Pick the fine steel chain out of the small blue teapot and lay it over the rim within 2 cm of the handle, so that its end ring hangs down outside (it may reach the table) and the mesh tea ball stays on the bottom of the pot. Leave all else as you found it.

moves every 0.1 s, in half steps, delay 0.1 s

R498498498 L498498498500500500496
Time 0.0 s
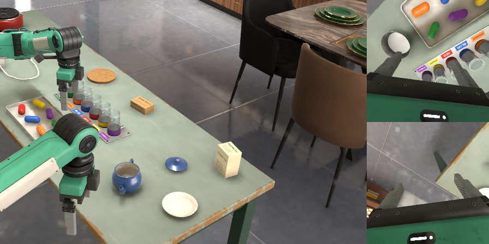C534 R459697439500600500508500600110e391666379 L425710580500600499508501600110e366693643

L503498494500502500500
L507496489500504500487e517498490
L519494474500508502500e534492481
L532492459502514504480e553488471
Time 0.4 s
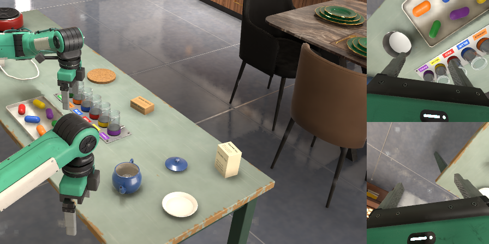C534 R459697439500600500508500600110e391666379 L426709579500600499510501599093e367693642

L546494442501520506500e573484455
L557494429501524506480e582478443
L562494421501526506500e584462440
L564494420501526506478e580448439
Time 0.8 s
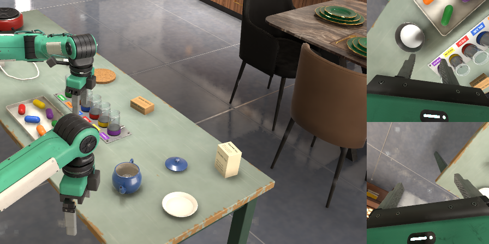C534 R459697439500600500508500600110e391666379 L437709566495600501525500597053e381689633

R496498500 L564496422501528506500e574438439
L564500422501528506478e571434432
L564504422501528506500e567436424
L566504422502526504497e562436417
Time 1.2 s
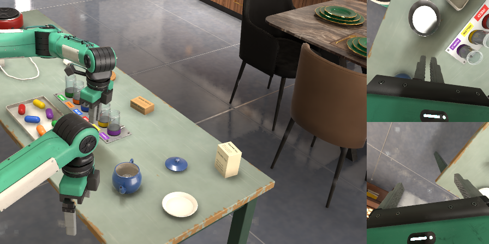C534 R459697439500600500508500600110e391666379 L449708551491599504542500591011e397677620

L565506424504526504500e557434411
L565510424504528504500e553448401
L565516424504528504500e548478390
L563522426504526504500e543500383
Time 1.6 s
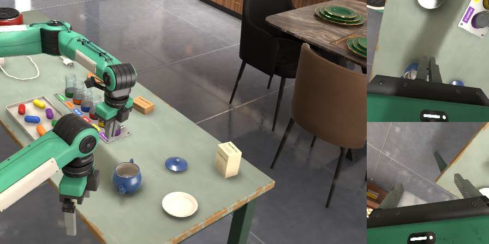C534 R459697439500600500508500600110e391666379 L465710533487599510561500579005e409664601

L556524433504524502500e534506389
L548524442504520502500
L534518457502516502500
L521514474500510500500
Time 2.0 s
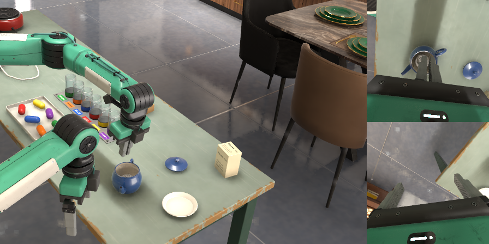C534 R459697439500600500508500600110e391666379 L476715519486598515573500568005e416663579

L509508489500506498500
hold
L498500500500500500500
hold
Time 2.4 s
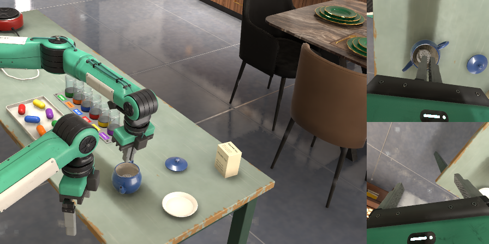C534 R459697439500600500508500600110e391666379 L479717517487598516576500565005e417664573

hold
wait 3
L496496502
hold
hold
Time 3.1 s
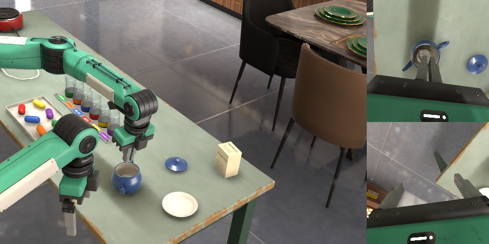C534 R459697439500600500508500600110e391666379 L479717517486598516575500566005e417664572

hold
L494506503498502500500
L491518505498502498500
L487530509498502498500
L485538511498504498500
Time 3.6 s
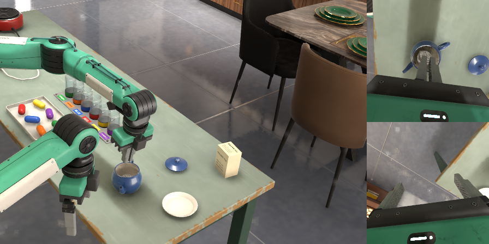C534 R459697439500600500508500600110e391666379 L478718517487598515576500565005e417665574

L485544513
L489546513
L491540509
L496528504e498508498
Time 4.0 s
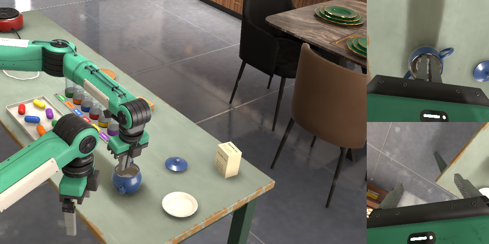C534 R459697439500600500508500600110e391666379 L475728520488598515577500564005e416670579

L500516496498500498500e501504492
L505506492496500498500
L505504492
L503502494
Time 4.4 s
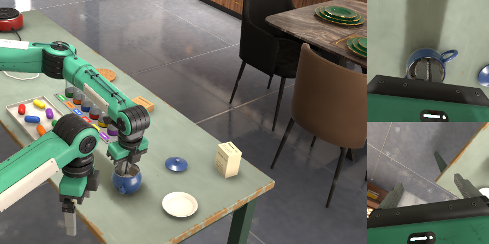C534 R459697439500600500508500600110e391666379 L476732519489598514577500564005e416672579

L498506500
L493514505
L493520507
L493520505
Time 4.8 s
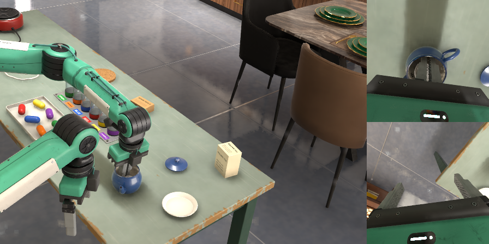C534 R459697439500600500508500600110e391666379 L476734519489598513577500564005e416673578

L496516504
L496512504
hold
hold
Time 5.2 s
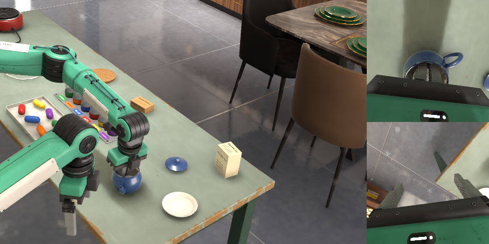C534 R459697439500600500508500600110e391666379 L475738520489598513577500564005e415675579

hold
L498504500
L498508500
L498512502
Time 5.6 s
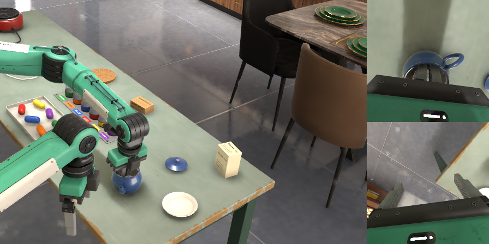C534 R459697439500600500508500600110e391666379 L475739520489598513577500564005e415676579

L498510502
L498510502
hold
hold
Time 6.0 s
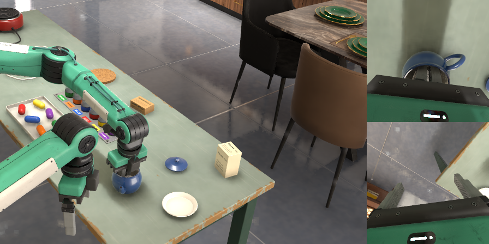C534 R458697439500600500508500600110e391666379 L475740520489599513577500564005e415676579

hold
L496510502500500500497
hold
hold
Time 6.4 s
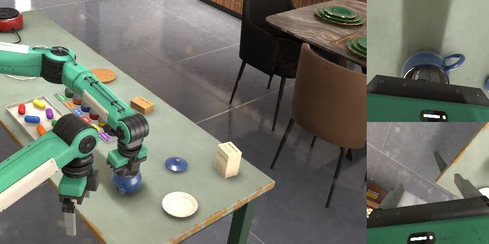C534 R459697439500600500508500600110e391666379 L476740520489599513577500564000e415676579

hold
L496506500
L496498502
L496484502
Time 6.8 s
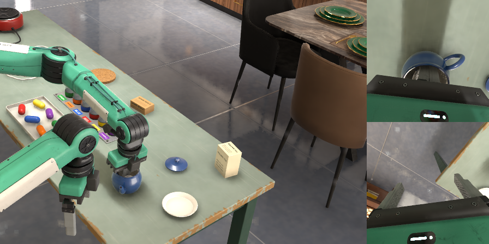C534 R459697439500600500508500600110e391666379 L476740520489599513577500564000e415676579

L496462500
L498440498
L500428498e505464492
L502426498e505458490
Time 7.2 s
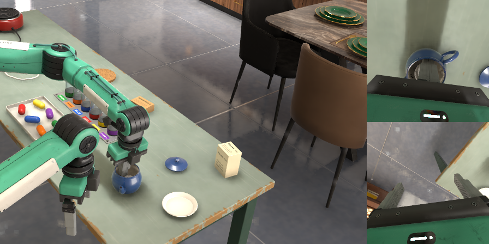C534 R459697439500600500508500600110e391666379 L475733519489599513577500564000e415673580

L506426503
L503436506
L503452506
L499474506
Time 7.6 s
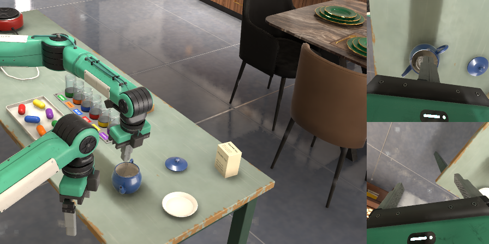C534 R459697439500600500508500600110e391666379 L477717520489599513577500564000e416665580

L500488502
hold
L498498500
hold
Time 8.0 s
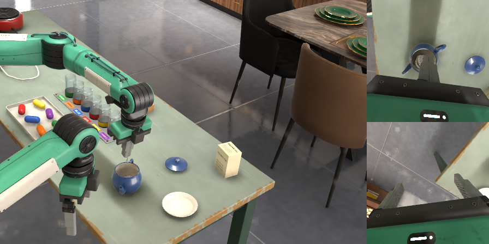C534 R459697439500600500508500600110e391666379 L477715520489599513577500564000e416664579

hold
hold
hold
hold
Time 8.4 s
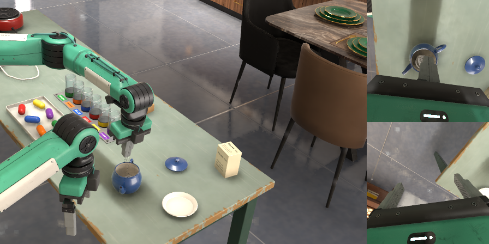C534 R459697439500600500508500600110e391666379 L477715520489599513577500564000e416664579

hold
hold
hold
hold
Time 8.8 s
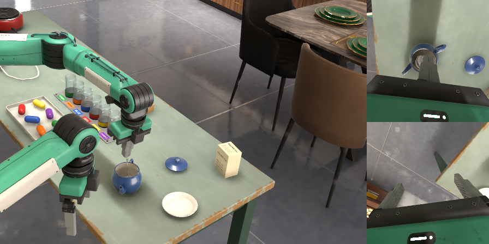C534 R459697439500600500508500600110e391666379 L477715520489599513577500564000e416664579

hold
hold
hold
hold
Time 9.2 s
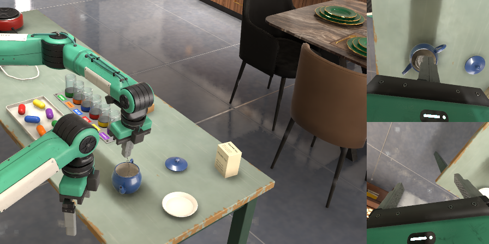C534 R459697439500600500508500600110e391666379 L477715520489599513577500564000e416664579

hold
hold
hold
hold
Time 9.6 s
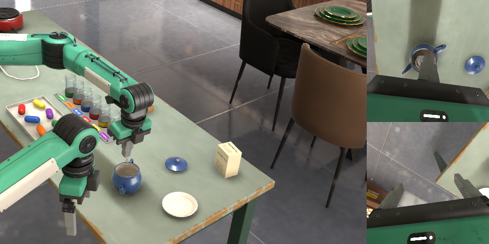C534 R459697439500600500508500600110e391666379 L477715520489599513577500564000e416664579

hold
hold
hold
hold
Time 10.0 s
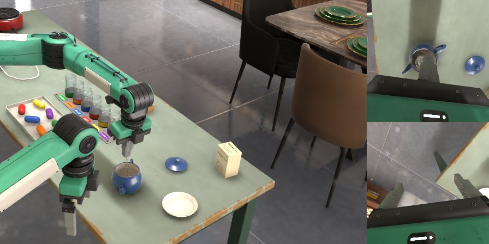C534 R459697439500600500508500600110e391666379 L477715520489599513577500564000e416664579

hold
hold
hold
hold
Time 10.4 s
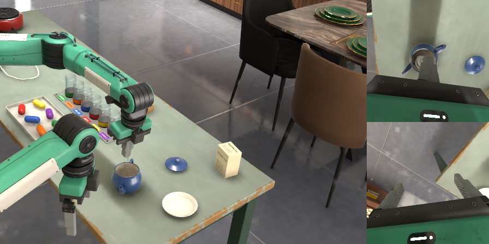C534 R459697439500600500508500600110e391666379 L477715520489599513577500564000e416664579

hold
hold
hold
hold
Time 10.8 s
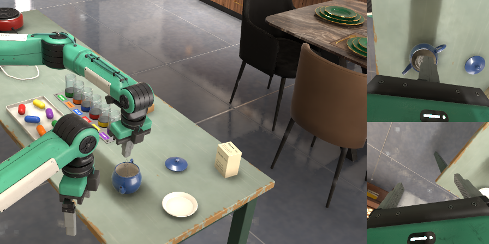C534 R459697439500600500508500600110e391666379 L477715520489599513577500564000e416664579

hold
hold
hold
hold
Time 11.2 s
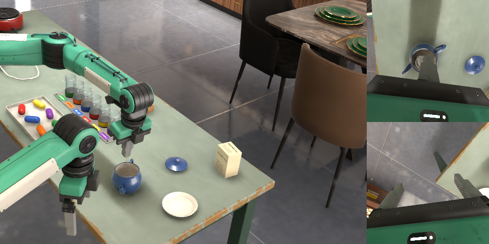C534 R459697439500600500508500600110e391666379 L477715520489599513577500564000e416664579

hold
hold
hold
hold
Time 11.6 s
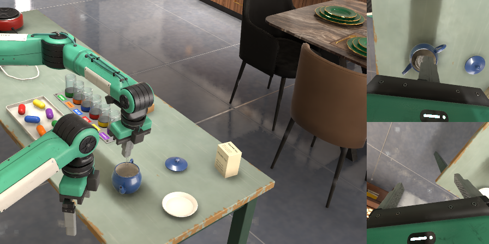C534 R459697439500600500508500600110e391666379 L477715520489599513577500564000e416664579

hold
hold
hold
hold
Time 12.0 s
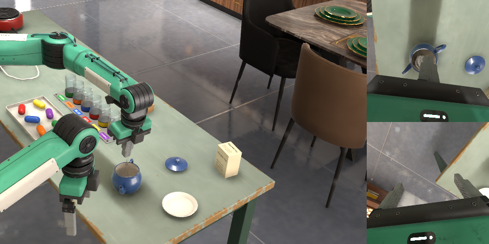C534 R459697439500600500508500600110e391666379 L477715520489599513577500564000e416664579

hold
hold
hold
hold
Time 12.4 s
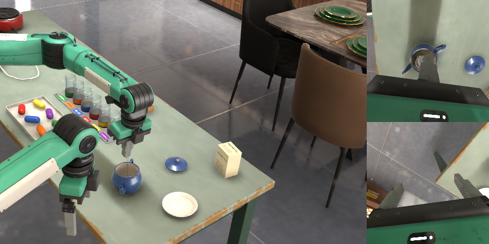C534 R459697439500600500508500600110e391666379 L477715520489599513577500564000e416664579

hold
hold
hold
hold
L499496510
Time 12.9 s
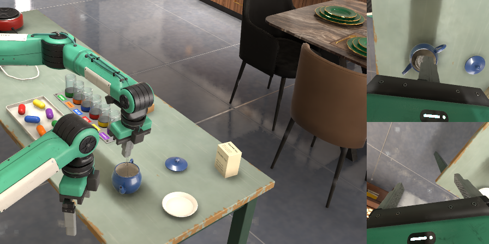C534 R459697439500600500508500600110e391666379 L477715520489599513577500564000e416664579

L500494520498500498500
L501496536496500496500
L500506546494500495500
L496526544492500495500
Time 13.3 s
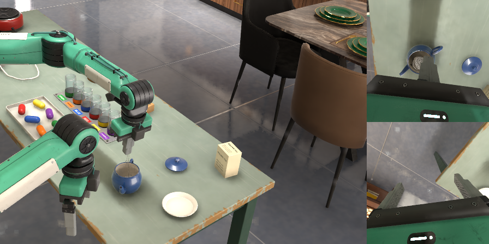C534 R459697439500600500508500600110e391666379 L477715524490599512577500564000e415664583

L491544535493500493500
L486552525494500495500e489526533
L483548514496500498500
L485540507
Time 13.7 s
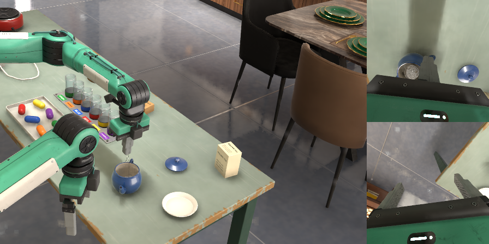C534 R459697439500600500508500600110e391666379 L476723532494600507577500564000e412668594

L492532501
L498520500
R498498500 L498512500
hold
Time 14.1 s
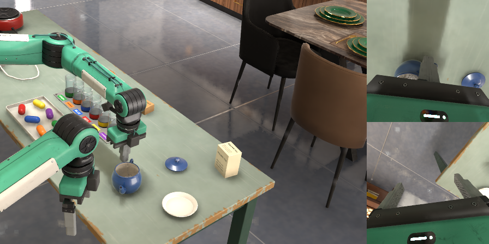C534 R459697439500600500508500600110e391666379 L475730532494600507577500564000e411672595

hold
hold
hold
L498498500
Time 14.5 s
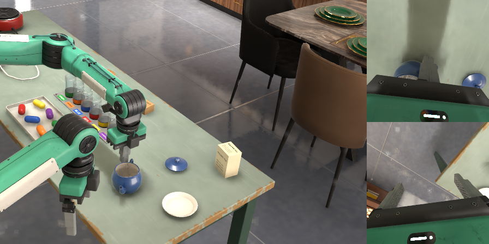C534 R459697439500600500508500600110e391666379 L475731532494600506577500564000e411672595

hold
L498498498
hold
hold
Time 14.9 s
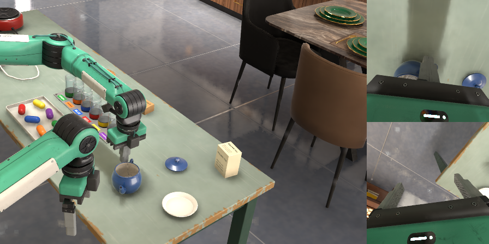C534 R459697439500600500508500600110e391666379 L475731532494600506577500564000e411672595

hold
L498498502500500500509
hold
hold
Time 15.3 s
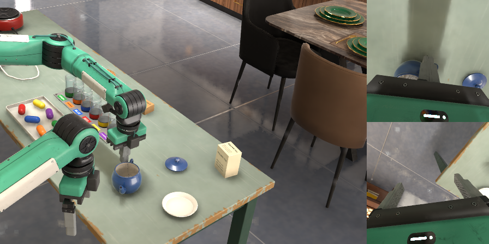C534 R459697439500600500508500600110e391666379 L475731532494600507577500564005e411672595

L498494500
L496488500
L496472502
L496454504
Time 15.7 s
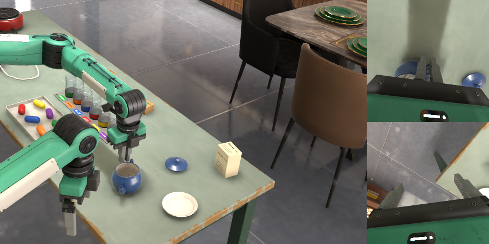C534 R459697439500600500508500600110e391666379 L475730532494600507577500564008e411672595

L495438506
L493426507500500500540e500466504
L493416507500500500540e500458504
L493416505500500500540e498460502
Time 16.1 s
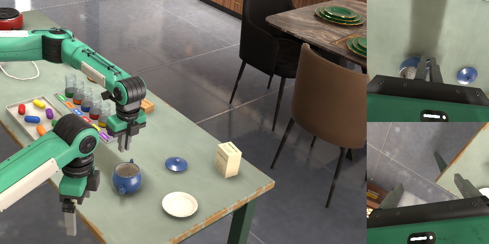C534 R459697439500600500508500600110e391666379 L474718533495600506577500564014e411667597

L494430503500500500531
L496452504
L496474504
hold
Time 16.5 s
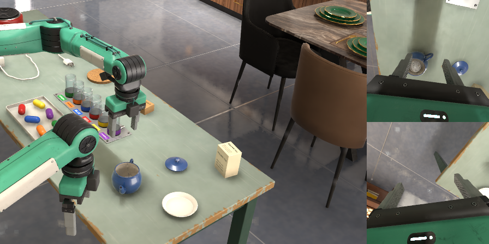C534 R459697439500600500508500600110e391666379 L473704534495600506577500564066e410660598

hold
L498498500
hold
hold
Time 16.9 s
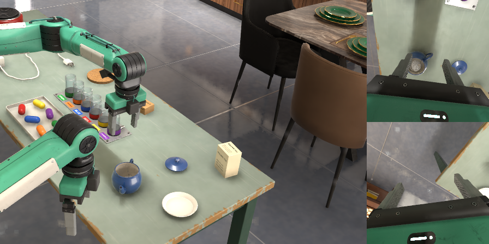C534 R459697439500600500508500600110e391666379 L473703535495600506577500564066e410659598

hold
hold
hold
hold
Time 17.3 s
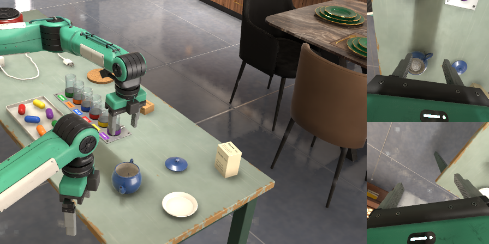C534 R459697439500600500508500600110e391666379 L473703535495600506577500564066e410659598

hold
hold
hold
hold
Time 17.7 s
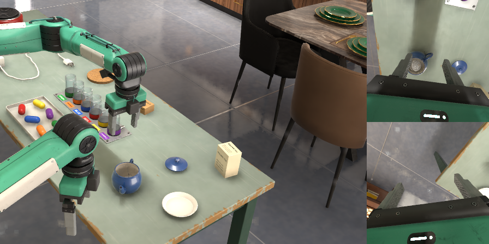C534 R459697439500600500508500600110e391666379 L473703534495600506577500564066e410659598

done
